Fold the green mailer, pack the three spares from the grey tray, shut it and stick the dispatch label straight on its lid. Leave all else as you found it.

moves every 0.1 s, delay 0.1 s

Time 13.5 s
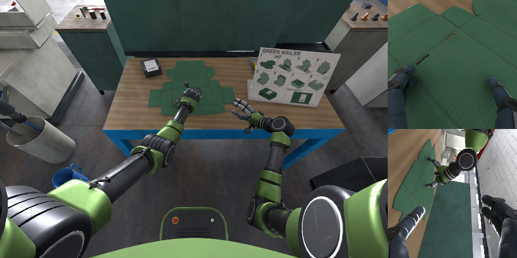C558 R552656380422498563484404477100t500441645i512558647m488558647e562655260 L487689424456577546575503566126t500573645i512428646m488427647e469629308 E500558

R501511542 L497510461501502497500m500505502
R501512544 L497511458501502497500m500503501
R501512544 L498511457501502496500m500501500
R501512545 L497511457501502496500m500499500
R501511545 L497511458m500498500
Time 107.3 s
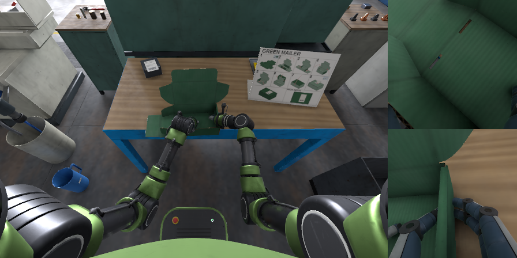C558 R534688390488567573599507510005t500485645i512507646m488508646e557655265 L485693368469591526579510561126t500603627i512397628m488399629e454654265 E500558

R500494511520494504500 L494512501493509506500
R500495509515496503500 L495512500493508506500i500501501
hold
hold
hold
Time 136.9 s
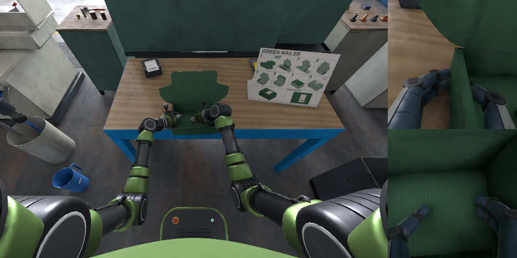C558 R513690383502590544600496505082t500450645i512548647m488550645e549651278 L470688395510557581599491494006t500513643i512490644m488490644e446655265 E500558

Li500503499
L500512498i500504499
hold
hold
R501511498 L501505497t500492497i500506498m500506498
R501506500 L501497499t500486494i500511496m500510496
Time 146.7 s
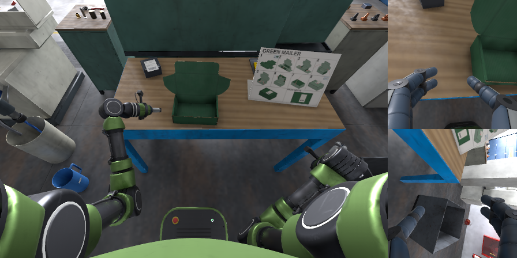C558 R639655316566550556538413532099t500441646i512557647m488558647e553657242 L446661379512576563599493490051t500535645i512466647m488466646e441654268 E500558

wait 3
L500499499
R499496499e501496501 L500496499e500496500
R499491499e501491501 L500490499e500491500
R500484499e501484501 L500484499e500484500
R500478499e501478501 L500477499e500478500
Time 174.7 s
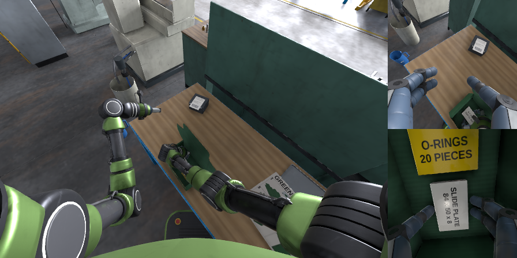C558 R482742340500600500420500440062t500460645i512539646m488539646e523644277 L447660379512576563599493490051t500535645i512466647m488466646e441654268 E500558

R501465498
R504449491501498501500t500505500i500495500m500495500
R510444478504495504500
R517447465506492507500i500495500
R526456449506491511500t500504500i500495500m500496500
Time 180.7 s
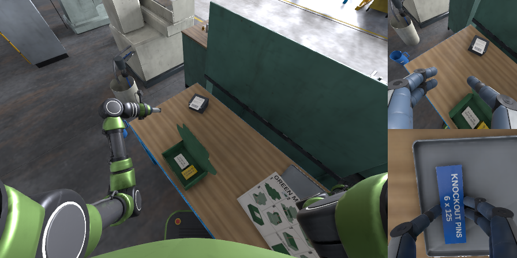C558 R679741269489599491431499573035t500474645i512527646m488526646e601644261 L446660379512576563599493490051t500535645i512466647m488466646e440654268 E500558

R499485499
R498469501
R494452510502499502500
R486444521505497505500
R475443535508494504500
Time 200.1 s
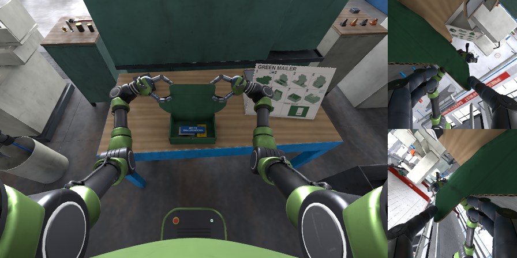C558 R523640391402519490521577440051t500466645i512533646m488534646e567638300 L473640390598520493520423561051t500535645i512466647m488466646e434638299 E500558

R499501490523500499500 L501501490523500501500
R500500490523500499500 L500501490523500501500
R501501490523500499500 L500501491523500502500
R501501491523500499500 L500501491523500502500
R501502492524500499500t500499500 L500502492523500502500
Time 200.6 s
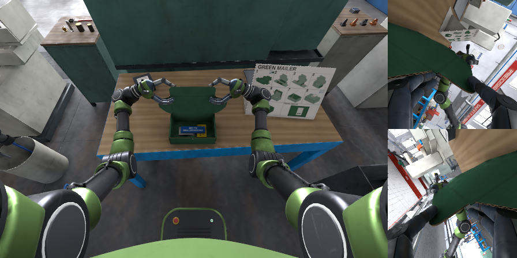C558 R522640388403523497522592466051t500466645i512534646m488534646e566640297 L474640387597523501521408534052t500535645i512466647m488466646e435640296 E500558

R501504493524500499500t500499500 L500504493524500502500
R501505493524500498500t500499501 L500505493524500502500
R501507493523500498500 L499507493524501502500
R501509493524499498500i500502501 L499509493523501502500
R501512494524499498500 L500512493523501502500
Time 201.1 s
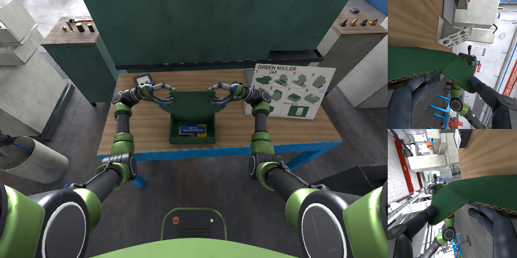C558 R522642385403524506524597498052t500464646i512532646m488534646e566641296 L474642385597524509524403502052t500536645i512467647m488466646e435641295 E500558

R500515494524499498500t500502500i500504501 L500516493523500502500
R500521493523500499500t500503500 L500521493523500502500t500497500i500497500
R500525493521500499500t500504500i500505500 L500526493521500502500i500497500
R500530493515500499500t500505500 L500530493515501502500t500495500i500497500
R500532494t500503499i500500499 L500533494t500496500i500502500m500502500
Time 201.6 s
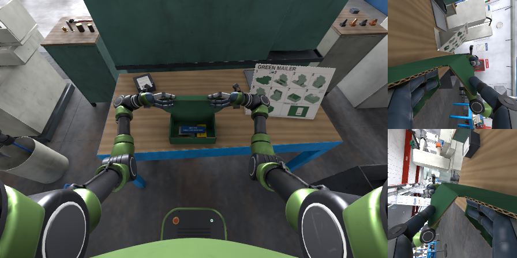C558 R523649383403522514525592530055t500462646i512533647m488534646e566641296 L474649382596522517526408471055t500538646i512467647m488466646e435642295 E500558

R500532497500499499500t500506499i500494499m500496500 L501532497500501501500t500492499i500507499m500505499
R500529500495499499500t500510498i500490499m500493499 L501529500495500500500t500489498i500510499m500508499
R500519501494499500500t500512498i500490499m500492499 L501519501494500500500t500498500i500498500m500498500
R500510500496500500500t500501500i500503501m500503501 Lt500499500
Rt500497501m500505501
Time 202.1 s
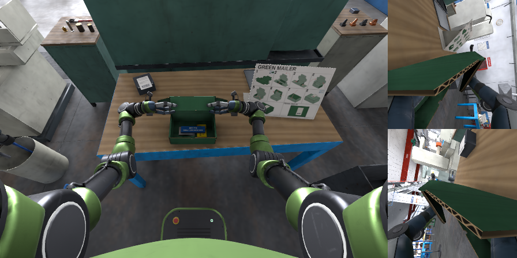C558 R523661382403522514525591533043t500468645i512527646m488529646e566640298 L474661381596522517526409468044t500533645i512472646m488472646e434640297 E500558

Rt500496501 Lt500501500
Rt500498500
hold
L500500499
Rt500501500
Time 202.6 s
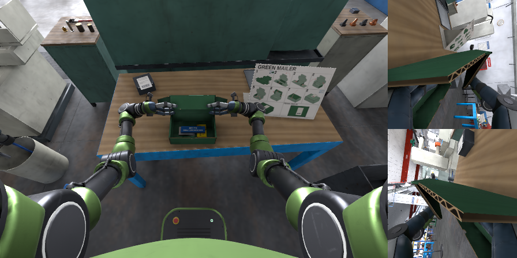C558 R523662382403522513526591531053t500463646i512533647m488533647e566639298 L474662381596523516527409470053t500536645i512466646m488466646e434640297 E500558

R506496496t500497500i500505500m500505500 L494496496t500503500i500496500m500496500
R518489491 L482489491
R533483486i500503500m500503500 L467483485501499500500t500501500i500498500m500497500
R545482481501501499500 L455482480501497501500i500499500
R547485480510506496500t500501500 L454485478509493504500
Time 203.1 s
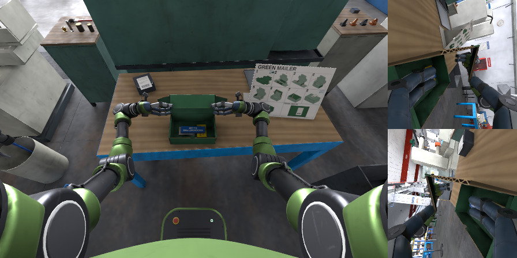C558 R529658379404523514526591531060t500460646i512537647m488537647e568641295 L467658378596523517527409470060t500540646i512463646m488463646e433641294 E500558

R539491479524513491500t500502500 L461490479523487509500
R530495481536518486500t500502500 L470495481536482515500t500499500
R525497483542522483500 L476497482543479519500
R520499492545522481500 L480500491545479521500
R515502507546519479500 L485502506546481522500
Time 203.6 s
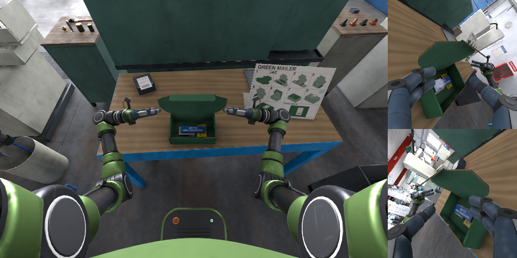C558 R544656373414526544549567555059t500461646i512537647m488537647e570649280 L452656372584526547551433446058t500538646i512463646m488463646e431649278 E500558

R509506523547515477500 L490506523546485524500
R506509536547511475500 L494508536547489526500
R503508534539507478500 L497508534539494523500
R501504521525504485500 L499504522524497515500
R500501508 L500501508511499507500
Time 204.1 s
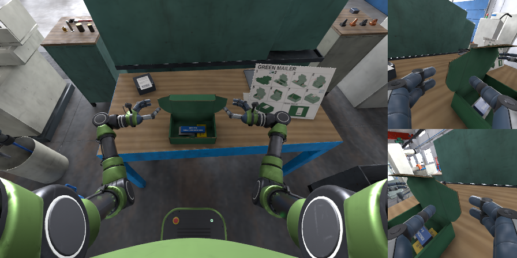C558 R548658384431512572573507568058t500462646i512537647m488537647e568651275 L448658383567512574575494434058t500538646i512463646m488463646e433651273 E500558

hold
hold
hold
R495500512500503500500 L508500513500496500500
R488500523500506500500 L517500524500494500500
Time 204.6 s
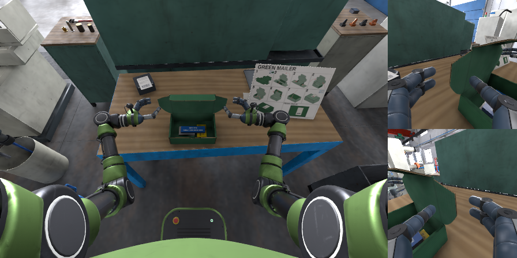C558 R548658386433511573574500568058t500462646i512537647m488537647e568651276 L448658384565510575575500434058t500538646i512463646m488463646e433651275 E500558

R480500524500507500500 L526500526500493500500
R475499518500506500500 L530499519500494500500
R472499509500505500500 L531499510500495500500
R471499503500506500500 L530499503500494500500
R477499498500512500500 L523499498500488500500
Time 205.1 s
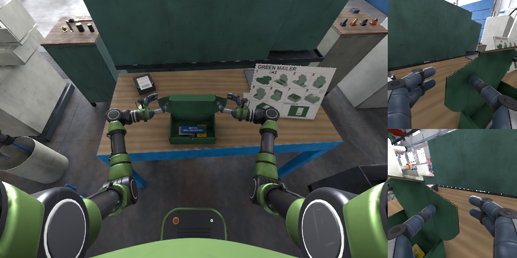C558 R539658393439511578579500561058t500462646i512537647m488537647e566651277 L459658393559511580581500441058t500538646i512463646m488463646e436651276 E500558

R485500493500520500500t500501500i500499500m500499500 L515499493500480500500t500499500i500501500m500501500
R492499490500526500500 L508499490501474500500
R495499488501529501500 L505499488501471500500
R497498488501530501500 L503499488501470500500
R497499488501530500500 L503499488500470499500
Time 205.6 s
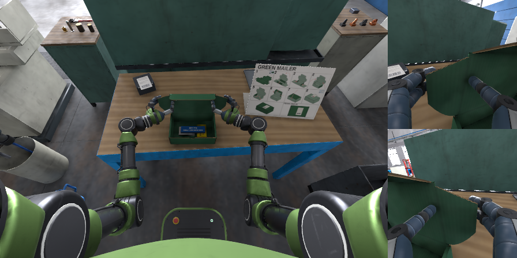C558 R534659392466511593594500534057t500462646i512536647m488537647e559655262 L464659391532511594595500468057t500538646i512464646m488464646e443655261 E500558

R496499489500530500500t500505499i500496499m500496499 L504499489500470499500t500495499i500503500m500503500
R495499489500529500500t500510498i500492498m500492499 L505499489500471500500t500490498i500507499m500507499
R495499489501524500500t500515497i500489498m500489498 L505499489501477500500t500486497i500511498m500511498
R495498488501517500500t500512498 L505498488501483500500i500509499
R494498489501510500500t500510498i500489498m500489498 L506498489501490500500t500490499i500510499m500512499
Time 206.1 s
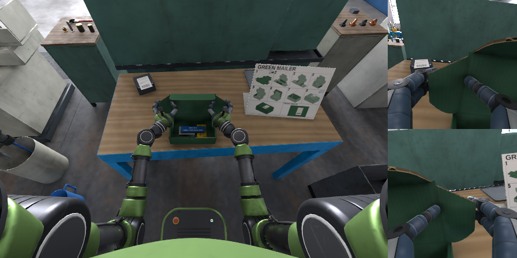C558 R534659388504511599600500496041t500473643i512530646m488532646e556657247 L464659388494511599600500506041t500527643i512470645m488468646e446657246 E500558

R494498489t500508499i500490499m500488499 L507498489t500492499i500509499m500511499
R494498490t500507499i500491499m500489499 L507499490501497500500t500493499i500509499m500511499
R495499492500501501500t500506499i500492499m500490499 L505499492t500494499i500508499m500510499
Rt500505499i500492499m500491499 L504499495t500494499i500508499m500509499
Rt500505499i500493499m500492499 Li500507499m500508498
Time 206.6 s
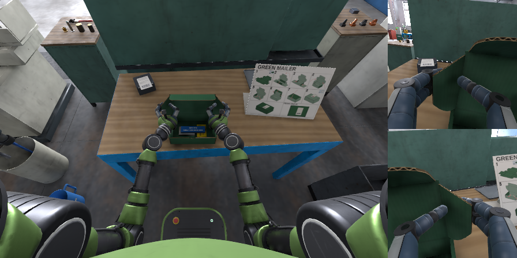C558 R532658384511511599599500489019t500484642i512519644m488521645e557657242 L466658384486510599599500514020t500516642i512480645m488479645e446657241 E500558

R498500499500500500500t500504500i500494499m500493499 Lt500496500i500506499m500508499
Rt500491504i500505503m500504502 Lt500509504i500495502m500497502
R499500499i500507503 Li500493503m500495502
R500499499500500500500i500508503m500506502 L500499499500500500500i500493503m500495502
Ri500505501 Lt500504501i500496502m500497501
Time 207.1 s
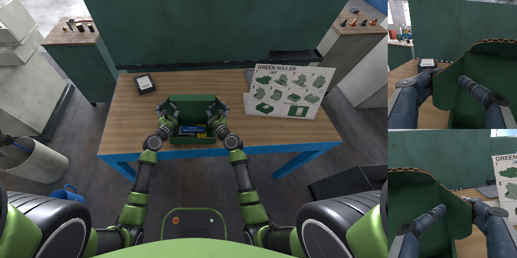C558 R532658384511511599599500489026t500479645i512522647m488523647e557657242 L467658383486510599599500514026t500521645i512478647m488477647e446657240 E500558

hold
Ri500500499 Lm500501500
Ri500497499m500498500 Li500501499
Lm500502499
Rm500497499 L501500498i500502499m500503499
R499500498i500497500m500497499 L502500497i500502499
R497499496500501500500m500496499 L503500495i500502499m500503499
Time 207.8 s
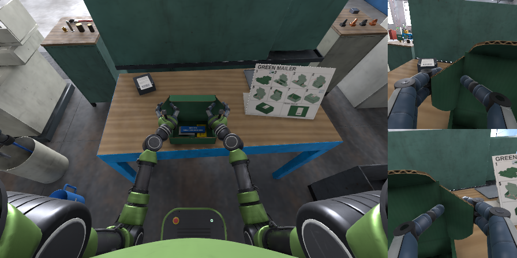C558 R532658384511511599599500489030t500477645i512524647m488525648e557657242 L466658383486510598599500514030t500523645i512476647m488476647e446657240 E500558

R496499494t500505500i500499499m500498499 L504499494500499500500t500495500m500502499
R495499494 L505499494i500501500m500501500
R494499494 L506499495
R494499495t500500499i500499500 L506499495500500500500t500499500i500501500m500501500
R494499495t500502499i500496500m500495499 L506499496500501500500t500498499i500504499m500505499
